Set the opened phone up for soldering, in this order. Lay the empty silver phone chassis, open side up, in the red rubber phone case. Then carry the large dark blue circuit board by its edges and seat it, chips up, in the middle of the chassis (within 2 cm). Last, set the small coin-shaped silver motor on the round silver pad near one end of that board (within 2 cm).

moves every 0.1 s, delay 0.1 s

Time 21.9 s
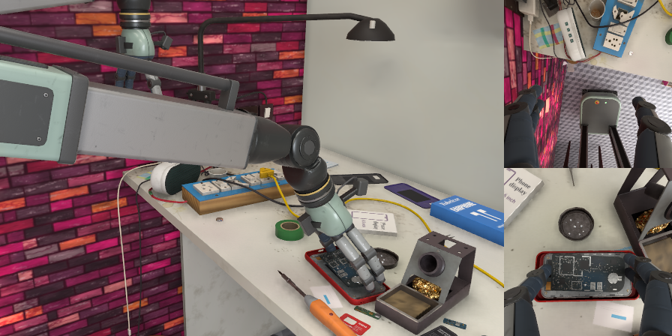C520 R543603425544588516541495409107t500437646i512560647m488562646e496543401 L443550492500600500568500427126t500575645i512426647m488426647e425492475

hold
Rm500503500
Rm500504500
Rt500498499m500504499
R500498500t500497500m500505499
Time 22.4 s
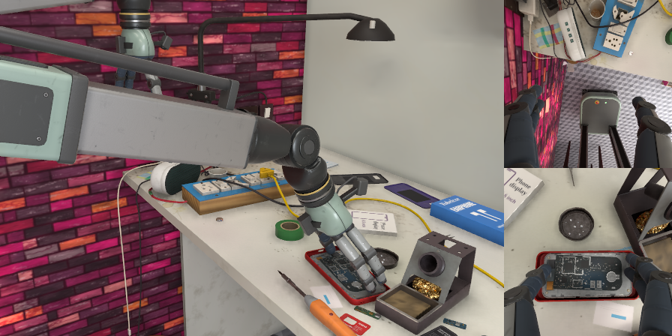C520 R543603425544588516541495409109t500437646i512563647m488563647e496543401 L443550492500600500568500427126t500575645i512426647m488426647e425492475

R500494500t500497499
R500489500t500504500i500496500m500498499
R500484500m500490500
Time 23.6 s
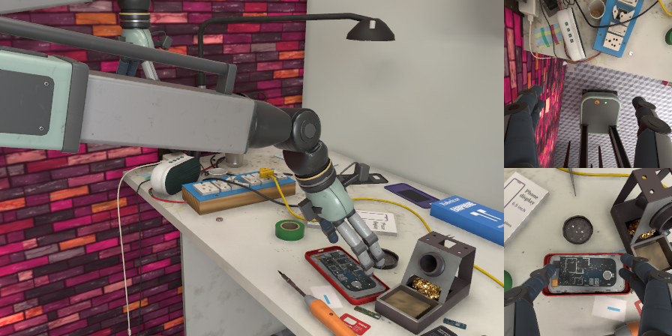C520 R543597425544588516541495409094t500443646i512555647m488554646e496538401 L443550492500600500568500427126t500575645i512426647m488426647e425492475

R473492523497493502500t500510500i500489499m500488496
R465493531495486503500t500507498i500490494m500488490
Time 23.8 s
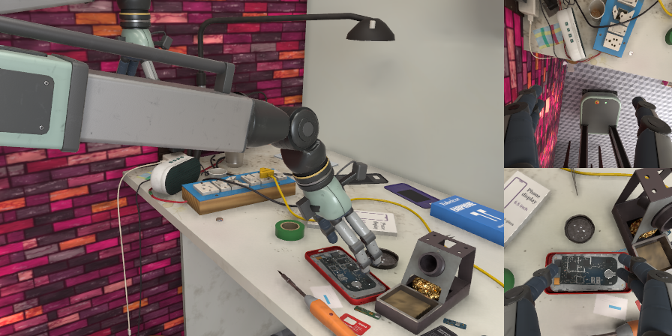C520 R542597426544588515542495409083t500449646i512550647m488548647e495537402 L443550492500600500568500427126t500575645i512426647m488426647e425492475

R462495533493481504500t500505496i500489488m500487485
R462497533493478505500t500505494i500488485m500489488
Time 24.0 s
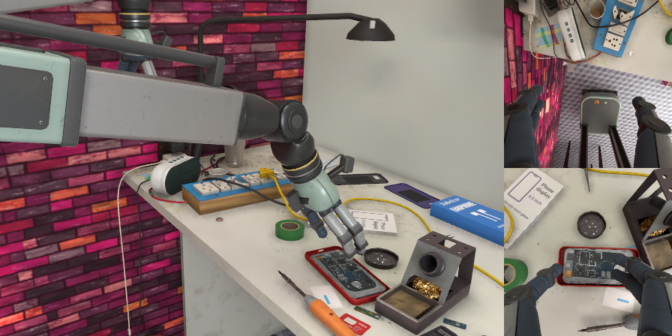C520 R536596431542589516547493412070t500454646i512543645m488540642e491535406 L443550492500600500568500427126t500575645i512426647m488426647e425492475

R464498531493477505500t500507491i500489489m500490493
R467498529493477505500t500512487i500490494m500491498
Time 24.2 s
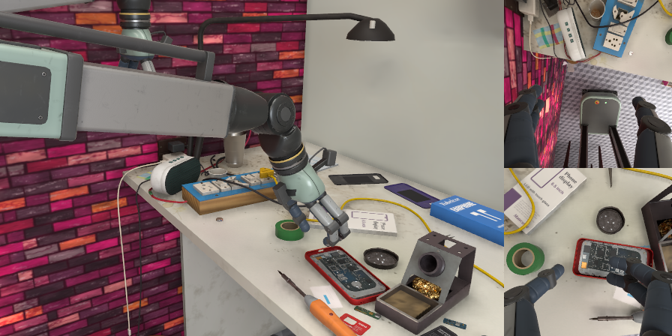C520 R530595436538591517558491419058t500457642i512534636m488531632e488534410 L443550492500600500568500427126t500575645i512426647m488426647e425492475

R469498528492476505500t500511490i500490499m500493500
R470499527492476506500t500508494i500495500m500495500
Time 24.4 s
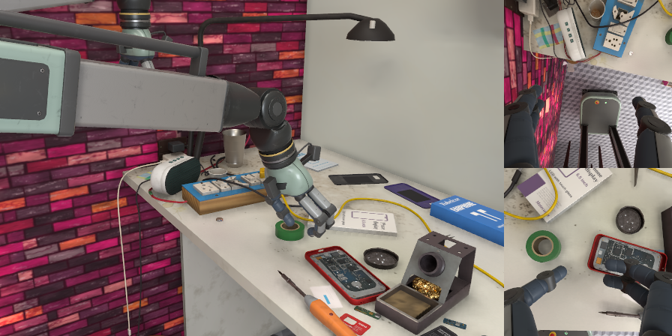C520 R524595441533593518568490428046t500464635i512528631m488526631e486533414 L443550492500600500568500426126t500575645i512426647m488426647e425492475

R470499527492477506500t500505498i500495500m500495500
R470499526492477506500t500504500i500495500
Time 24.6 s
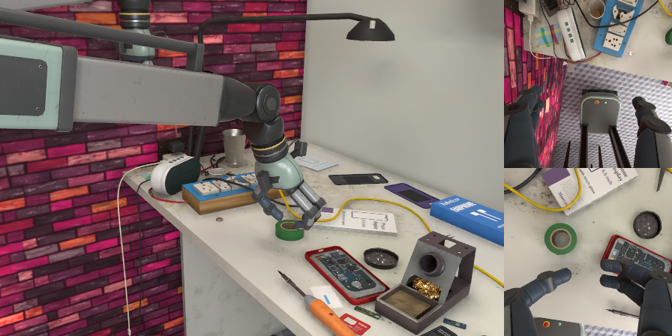C520 R519595446528594517578489438035t500471630i512523631m488522631e484532418 L443550492500600500568500427126t500575645i512426647m488426647e425492475

R470499527492477505500t500504500
R470499527493477505500t500506499i500499499m500499499
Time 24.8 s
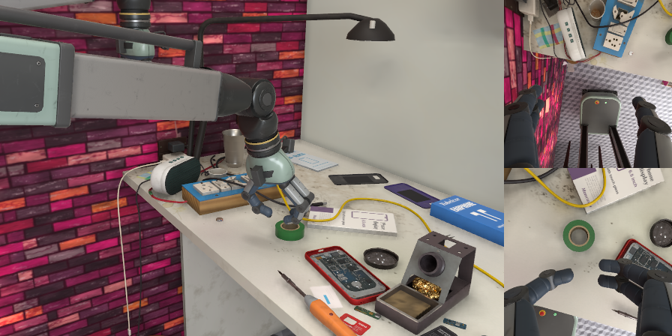C520 R514595450522596516585489449030t500473629i512521631m488520631e483532422 L443550492500600500568500427126t500575645i512426647m488426647e425492475

R470499527493477505500t500512496i500495497m500494497
R469498528493477506500t500504500i500499500m500499500
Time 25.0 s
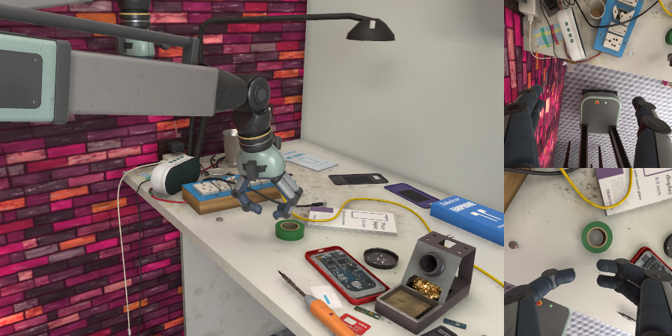C520 R509595455518597515592489462026t500476629i512519631m488519630e482531427 L443550492500600500568500427126t500575645i512426647m488426647e425492475

R467499529492477506500t500502499i500496499m500497499
R465499531492476506500t500505498i500493498m500494498
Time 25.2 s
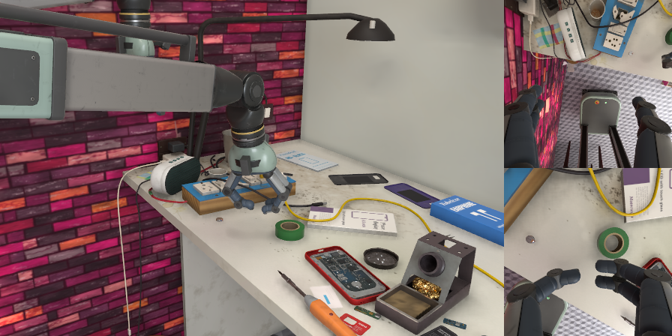C520 R504595459513598513596491474017t500482627i512517629m488516629e480531432 L443550492500600500568500427126t500575645i512426647m488426647e425492475

R463503533492478505500t500499501i500502501m500502501
R460509535493479505500t500498502
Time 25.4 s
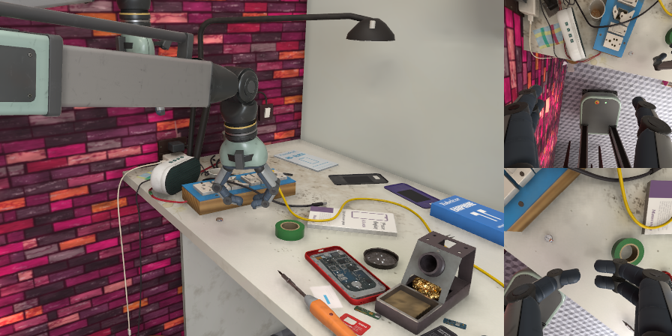C520 R498595464508599509599493488015t500483627i512515629m488515629e478530439 L443550492500600500568500427126t500575645i512426647m488426647e425492475

R464516532495484504500i500505502
R473521524
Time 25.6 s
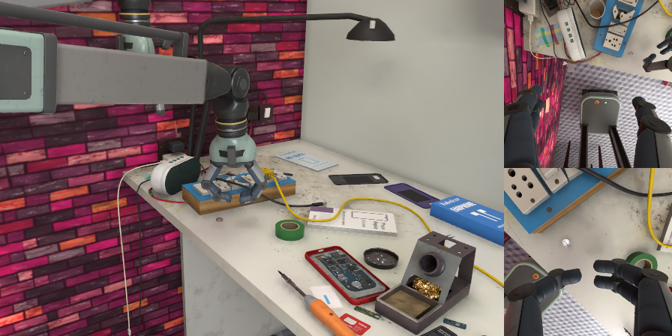C520 R492596470505600506600495500017t500482628i512516630m488516630e475531446 L443550492500600500568500427126t500575645i512426647m488426647e425492475

R483520514499496501500
R491516507
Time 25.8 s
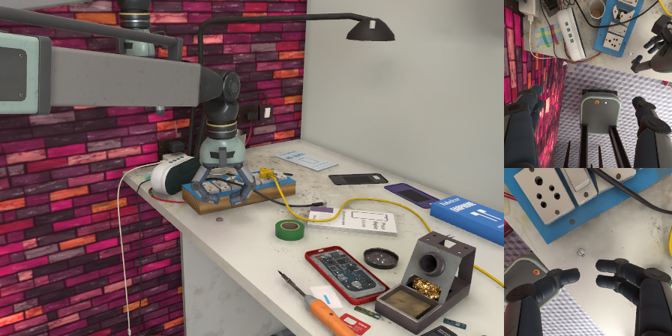C520 R487600474502600504600497508020t500481629i512518630m488518630e472534451 L443550492500600500568500427126t500575645i512426647m488426647e425492475

R496510503
hold
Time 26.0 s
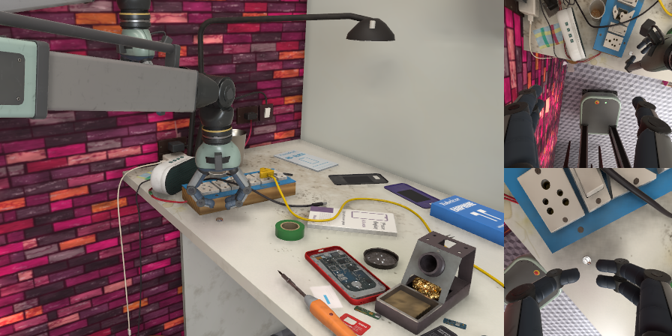C520 R485603476502600504600497509021t500481629i512518630m488518630e470537453 L443550492500600500568500427126t500575645i512426647m488426647e425492475

hold
hold
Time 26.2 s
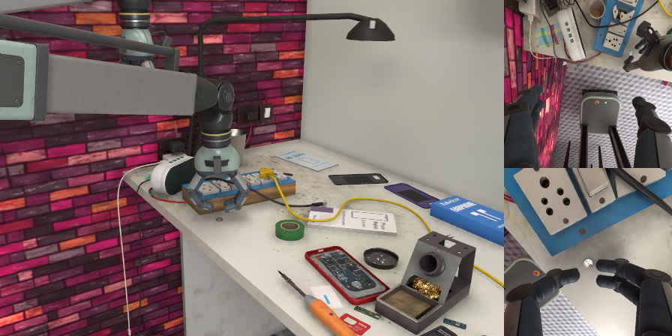C520 R484604476502600504600497509021t500481629i512518630m488518630e470538453 L443550492500600500568500427126t500575645i512426647m488426647e425492475

hold
R500506501
R500513503501500499500
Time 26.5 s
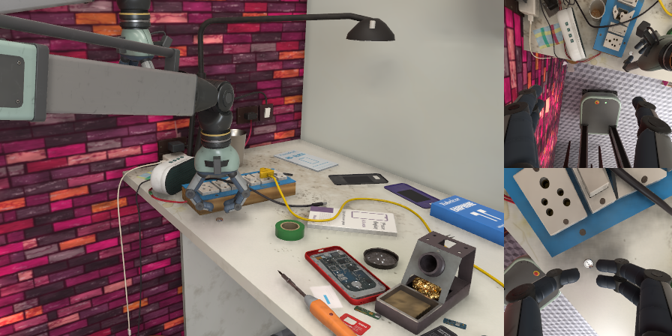C520 R484604476502600504600497509021t500481629i512518630m488518630e470538453 L443550492500600500568500427126t500575645i512426647m488426647e425492475

R500517503
R499516502
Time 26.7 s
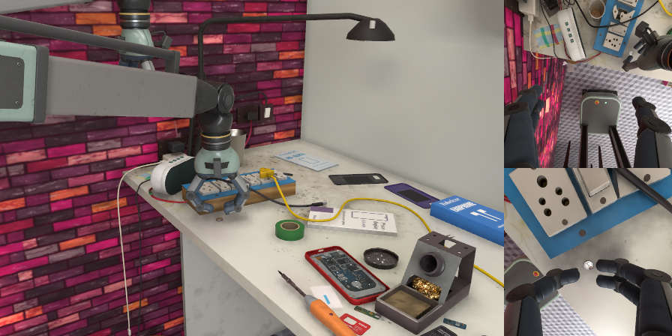C520 R484606477502600504600497509021t500481629i512518630m488518630e470539453 L443550492500600500568500427126t500575645i512426647m488426647e425492475

hold
R499505500501500500500
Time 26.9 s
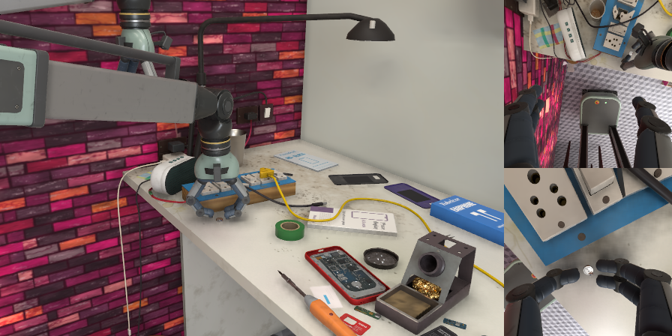C520 R484609477503600504600497509021t500481629i512518630m488518630e470542454 L443550492500600500568500427126t500575645i512426647m488426647e425492475

hold
Rt500505500i500495500m500495500
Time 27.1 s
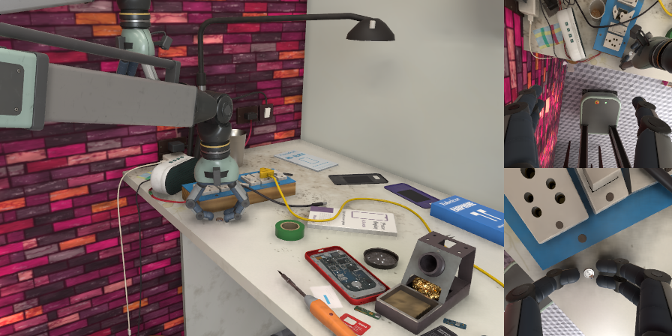C520 R484610477503600505600497509020t500481629i512518630m488518630e470543454 L443550492500600500568500427126t500575645i512426647m488426647e425492475

Rt500505501
Rt500505501i500495500
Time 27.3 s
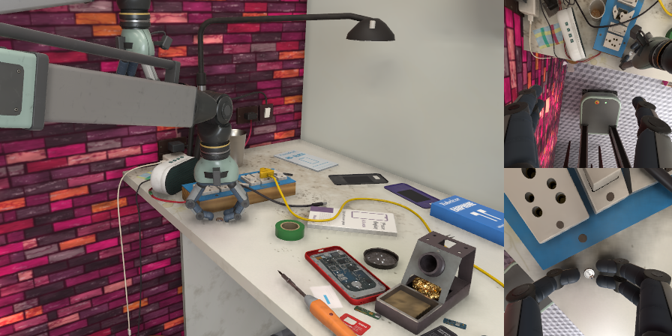C520 R484610477503600505600497509019t500482629i512517630m488517630e469543453 L443550492500600500568500427126t500575645i512426647m488426647e425492475

Ri500495500m500496501
Rt500502500i500495500m500496500
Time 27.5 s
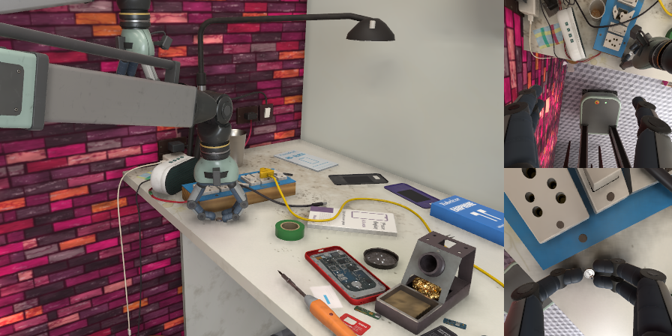C520 R484610477503600505600497509011t500486629i512514630m488514630e469543453 L443550492500600500568500427126t500575645i512426647m488426647e425492475

Rt500503500i500495500m500495500
Rt500498500i500495500m500501500
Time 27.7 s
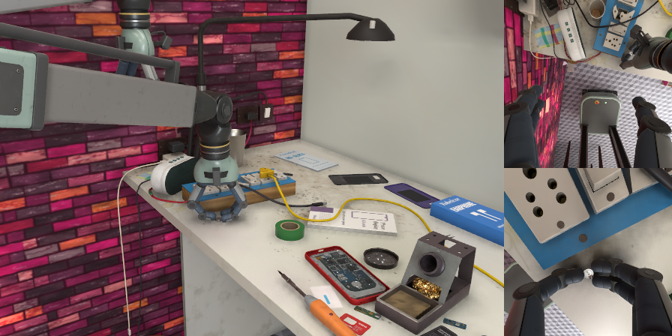C520 R484610477503600505600497509008t500487629i512511631m488512631e470543453 L443550492500600500568500427126t500575645i512426647m488426647e425492475

Ri500495500m500501500
Rt500501500i500500499m500499500
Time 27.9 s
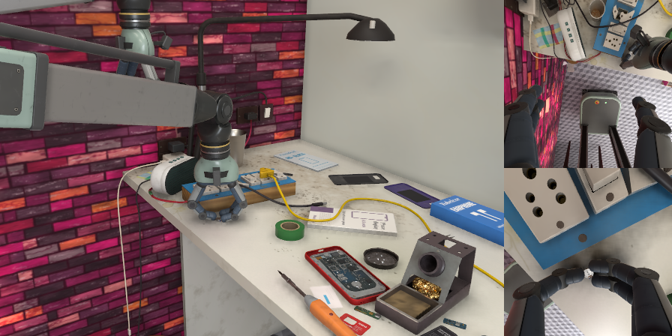C520 R484610477503600505600497509006t500487629i512508631m488512631e470543453 L443550492500600500568500427126t500575645i512426647m488426647e425492475

Rt500503499i500500499m500497499
Rt500504499i500500499
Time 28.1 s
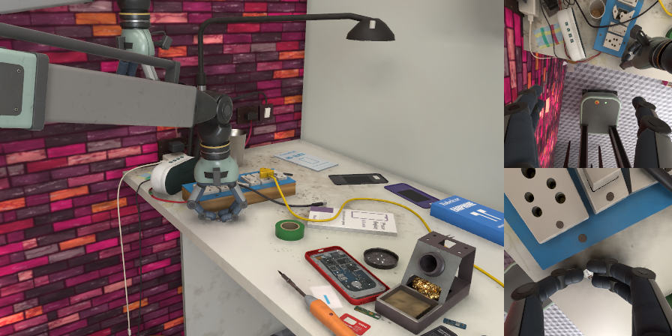C520 R484610477503600505600497509006t500486629i512506630m488512630e470543453 L443550492500600500568500427126t500575645i512426647m488426647e425492475

Rm500496499
hold
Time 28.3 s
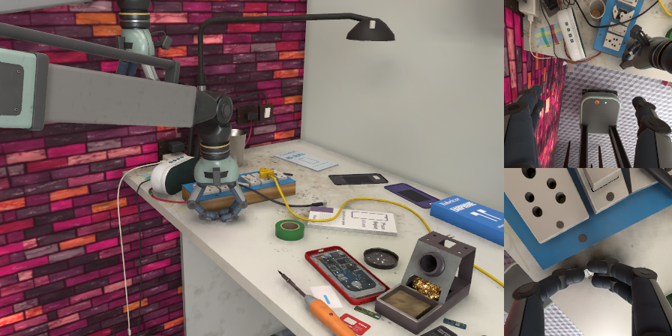C520 R484610477503600505600497509005t500487629i512507630m488512630e470543453 L443550492500600500568500427126t500575645i512426647m488426647e425492475

hold
R500496500
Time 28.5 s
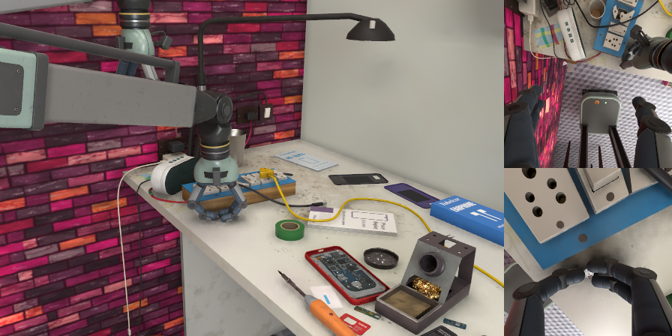C520 R484610477503600505600497509005t500487629i512506630m488512631e469543453 L443550492500600500568500427126t500575645i512426647m488426647e425492475

R501492500
R502486499i500499500
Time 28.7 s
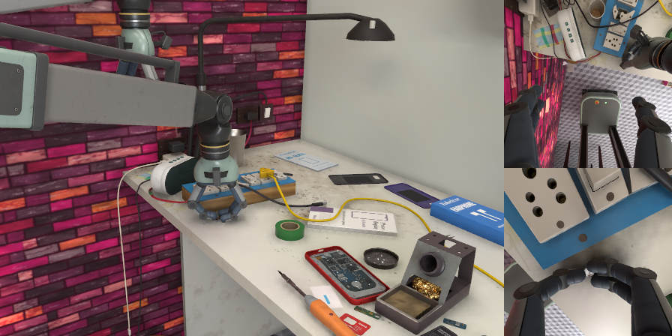C520 R484610477503600505600497509003t500488629i512506630m488510630e469543453 L443550492500600500568500427126t500575645i512426647m488426647e425492475

R503482497
R502485497
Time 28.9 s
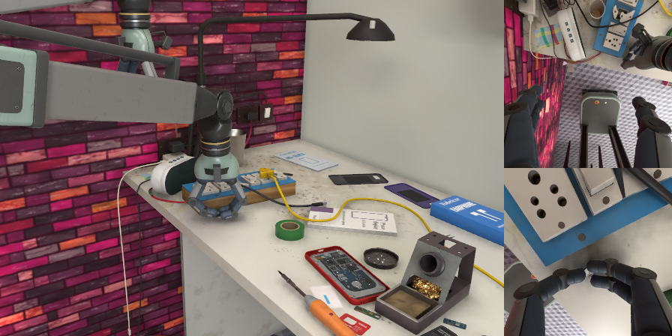C520 R484607477503600505600497509003t500488629i512506630m488510631e470542453 L443550492500600500568500427126t500575645i512426647m488426647e425492475

hold
Rt500503499
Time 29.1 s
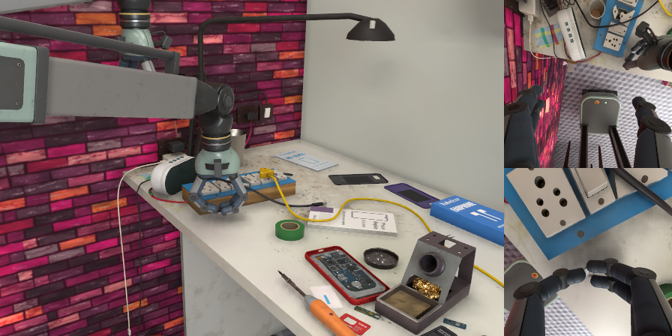C520 R485605477503600505600497509003t500488629i512506630m488510631e470539453 L443550492500600500568500427126t500575645i512426647m488426647e425492475

hold
Rm500497499
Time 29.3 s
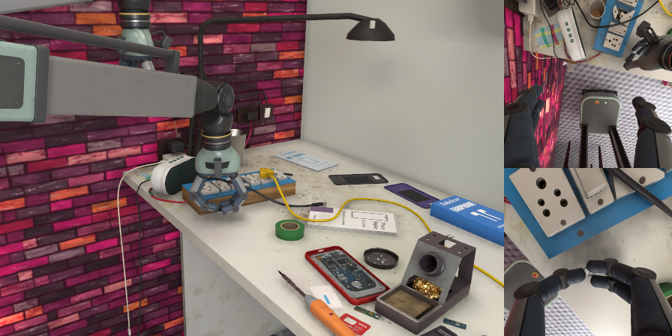C520 R485605477503600505600497509003t500489629i512506630m488511631e470539453 L443550492500600500568500427126t500575645i512426647m488426647e425492475

Ri500498500
R503495497i500498499m500496498
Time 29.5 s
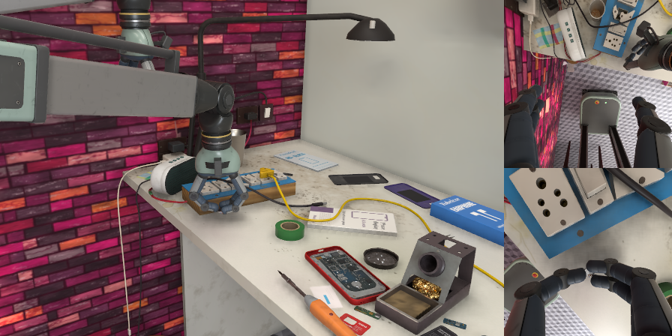C520 R485605477503600505600497509003t500489629i512506630m488511631e470539453 L443550492500600500568500427126t500575645i512426647m488426647e425492475

R508488492
R517483483
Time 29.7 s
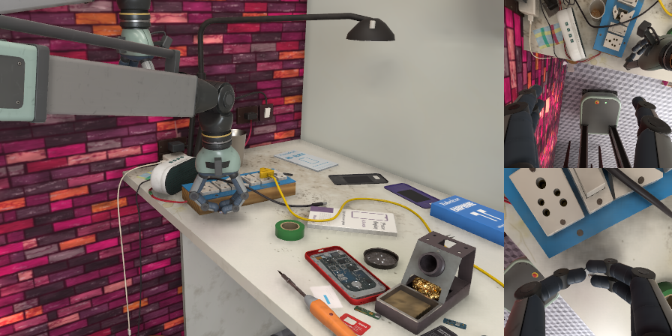C520 R485604476503600505600497509002t500489629i512506630m488510631e470538453 L443550492500600500568500427126t500575645i512426647m488426647e425492475

R525481473499499500500
R533485464499497500500
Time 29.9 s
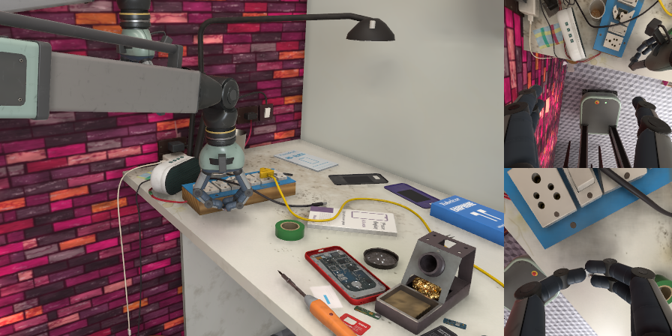C520 R488601474503600505600497509002t500489629i512505629m488510631e472536451 L443550492500600500568500427126t500575645i512426647m488426647e425492475

R539490459499496500500
R542495456499495500500
